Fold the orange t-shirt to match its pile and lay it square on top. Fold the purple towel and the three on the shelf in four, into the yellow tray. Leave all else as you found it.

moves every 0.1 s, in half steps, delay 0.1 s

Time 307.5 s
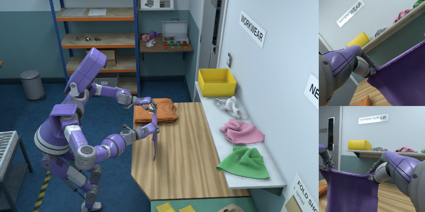C534 R496770589544561566579439504000t515539624i522549625m505547625r487547622e413741497 L494770637561579503421561496000t514461624i521447626m503447627r487453622e427776703

R510528496500500504500 L512528503e496502506
R512530499 L514526503500500502500
R514532499500500502500 L516530503500500504500
R518534499500500502500 L520530503
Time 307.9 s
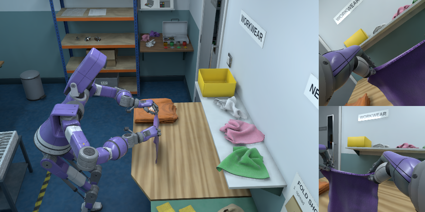C534 R498777589542562567580441504000t515539624i522549625m504547625r487547622e414744498 L496776638559581503420559496000t514461624i522447626m503447627r487453622e426777704

R520534497500500504500 L524532501500500502500
R524534499 L526534503500500502500
R528534499 L528534503
R532536499500502502500 L532532503500500504500
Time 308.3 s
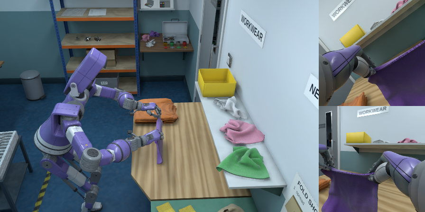C534 R502784589541562567581442504000t515539624i522549625m504547625r487547622e417748500 L501783638558582503418558496000t514461624i522447626m503447627r487453622e425779703

R536536500500502504500 L536534502
R536534500498500504500 L536532504
R538534500498500504500 L536534504500500502500e504500492
R536532500 L534532504
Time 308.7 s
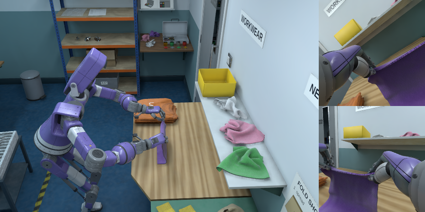C534 R510791589539564566583444505000t515539624i522549625m504547625r487547622e422753504 L508790638556583503417556496000t514461624i522447626m503447627r487453622e425781701

R536532500500500502500 L534532504500500502500
R536532500 L534532504
R536530500 L534530504
R534530500 L532528503
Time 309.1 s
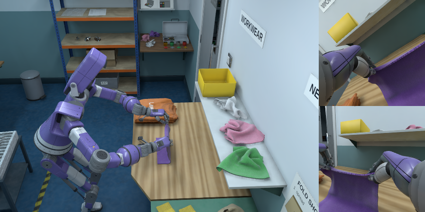C534 R517798590538564567584445505000t515539624i522549625m504547625r487547622e425759509 L515796639555584503416555496000t514461624i522447626m503447627r487453622e426782699

R532528499 L532526501
R532526499 L532526501
R530522499 L528524503
R528522499 L526522503
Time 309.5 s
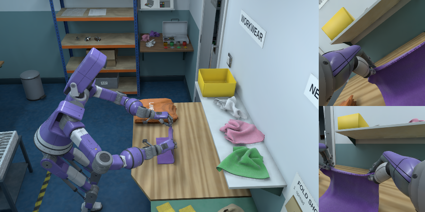C534 R524803590538564567584445505000t515539624i522549625m504547625r487547622e427767514 L522802639555584503416555496000t514461624i522447626m503447627r487453622e427783696

R526520499 L524518503e508496490
R524518499 L522516503
R520516499 L520514501
R518514499 L518514501
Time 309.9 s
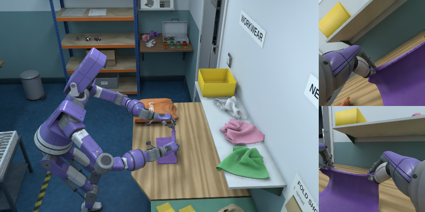C534 R529807591538564567584445505000t515539624i522549625m504547625r487547622e427776520 L526806639555584503416555496000t514461624i522447626m503447627r487453622e428783694

R514512499 L516510503
R508508498
hold
hold
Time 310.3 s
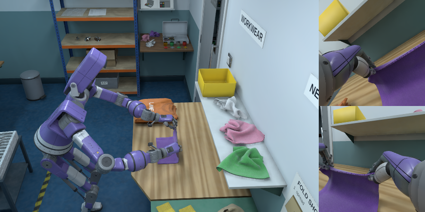C534 R531810591538564567584445504000t515539624i522549625m504547625r487547622e427781525 L529808639555584503416555496000t514461624i522447626m503447627r487453622e429783692

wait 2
R494502498 L496502500500498498500
R488504497500500496500 L488504499500498496500
R480508497500500494500 L482508499500500492500
R478510499500500494500 L480510501500500490500
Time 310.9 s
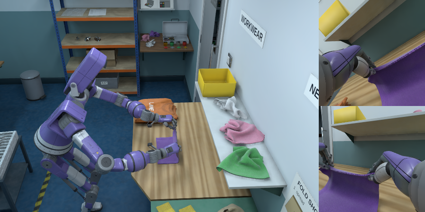C534 R530810590539564566583445504000t515539624i522549625m504547625r487547622e426783525 L528808639556583503417556496000t514461624i522447626m503447627r487453622e428784692

R476512499500500494500 L476512501500500490500
R474514499500500492500 L472514501501500488500
R470516499500500492500 L468516501501500488500
R470518497500500492500 L468518499501500486500
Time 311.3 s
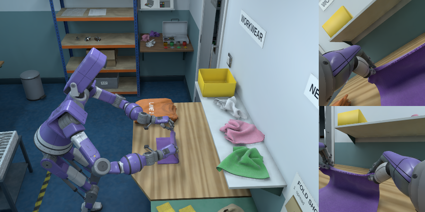C534 R526812590542562567581441504000t515539624i522549625m504547625r487547622e420789525 L524810639561579503421561496000t514461624i522447626m503447627r487453622e423788694

R468520497500500492500 L466522498501500486500e474520509
R466522498500500494500 L464526498501500488500
R468522499500500494500 L464526500500500490500
R468526499500500494500 L462530498502500490500
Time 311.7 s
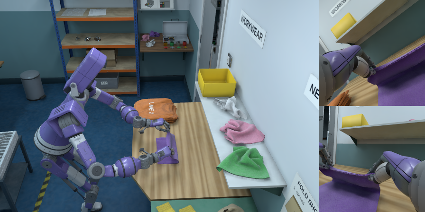C534 R519817590545559567577437504000t515539624i522549625m504547625r487547622e412797527 L516814639569572503428569496000t514461624i522447626m503447627r487453622e417793696

R470528497500500494500 L464532498503498488500
R472528497500500494500 L466532498501498488500
R474528499 L470532499500500490500
R476528499500500498500 L474532501500500494500
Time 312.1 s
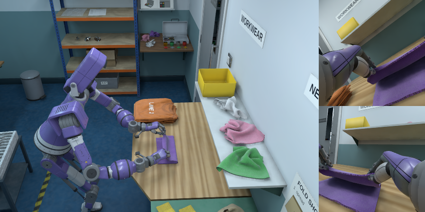C534 R513822589548557567574433504000t515539624i522549625m504547625r487547622e403805533 L509820638574567504433575496000t514461624i522447626m503447627r487453622e411798696

R480526499500500498500 L476532501500500496500
R484524497 L478530499500500496500e488508499
R484524499 L482526499500500496500
R486522497500500498500 L486526499500500496500
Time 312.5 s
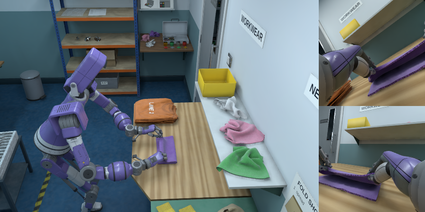C534 R509827589549556567574432503000t515539624i522549625m504547625r487547622e397809538 L504826638577564504436577497000t514461624i522447626m503447627r487453622e407801696

R488520499 L488522499500500496500
R492514498 L490518500
R496508498
hold
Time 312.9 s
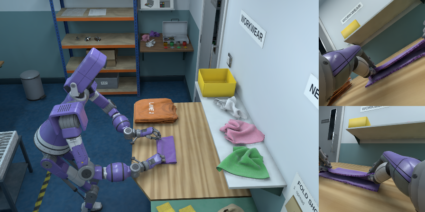C534 R506832589549556567573432503000t515539624i522549625m504547625r487547622e394812541 L501831638579562504439579497000t514461624i522447626m503447627r487453622e405802695

R500500500 L500500502
hold
Rt506539478 Lt507461478i497528486
R500498500t504528486i497485492m500496496r500505500 L500498502t505473486i498518491m502508494r500495501
Rt501505497i499506500m499511500r500511500 L502496502t502496497i499497499m501494498r500489500
R502496498t500487500i500518500m500518501r499520500 L502492502t501513500i500491498m501486498r500480500
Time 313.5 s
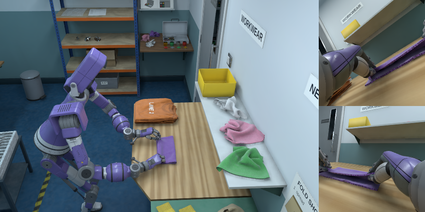C534 R506832589549556567573432503000t515539624i522549625m504547625r487547622e394812541 L501832638579562504438579497000t514461624i521447626m503447627r487453622e405802695

R502494498t500483501i499519501m500514500r500515500 L500492500t502517501i501484499m500486499r500485500
Rt500482501i498516499m500514500r501510500 L500492500t501518501i500484499m500489500r500490500
R500496500t500493501i499506500m500507500r501505500 L500492498t500507500i500492500m500496500r500495500
R500496500t500499500i500500499 L500492500t500501500i500499500
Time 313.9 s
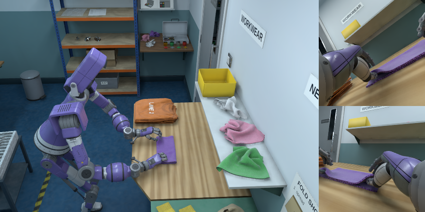C534 R506831589549556567573432503027t515525624i521569626m504566625r487567622e395811541 L501830638579562504438579497029t515475624i521431625m504431625r487433622e405802695

R500496500 L500492500m500501500
R500496500i500499500 L500492500
R502496500 L500492500t500499500
R502496500 L500492500
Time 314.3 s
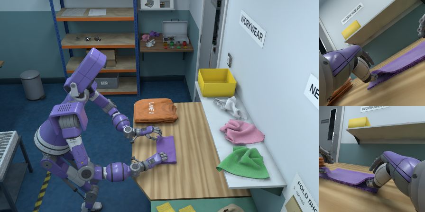C534 R506830589549556567573432504031t515524624i521570625m504570626r488570622e395811540 L501828638579562504438579497031t515477624i521430625m504430625r487430622e405802696

R500496500 L502494500
L502496500
hold
hold
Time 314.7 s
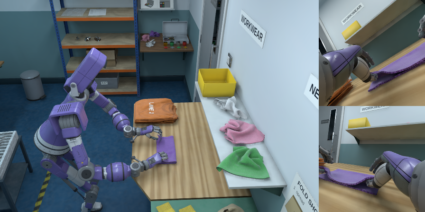C534 R506829589549556567573432503031t515524624i521570625m504570626r488570622e395811539 L501827638579562504438579497031t515476624i521430625m504431625r487430622e405801696

hold
R500500498 L498500500
R498500496 L496500500
R498500494 L494500502
R496500494 L494500502
R496500492 L492500500
